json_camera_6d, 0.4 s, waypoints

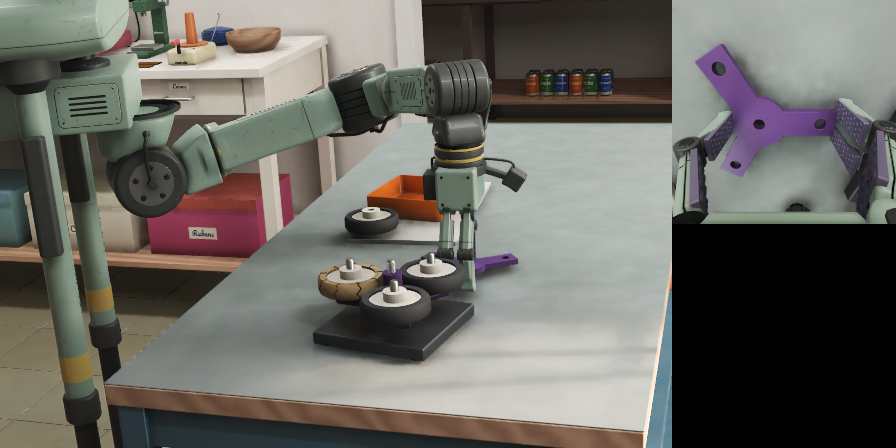R 171 60 1499, 7 95 30, -26 31 -92, 94. Base. Camera 543, -7 -95 -30
{"arm": {"position": [0.171, 0.060, 1.499], "rotation": [0.963, 0.011, -0.268, -0.258, 0.308, -0.915], "gripper": 0.094}, "base": [0.000, 0.000, 0.000]}

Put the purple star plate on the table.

{"arm": {"position": [0.172, 0.068, 1.501], "rotation": [0.963, 0.010, -0.269, -0.258, 0.309, -0.915], "gripper": 0.084}, "base": [0.000, 0.000, 0.000]}
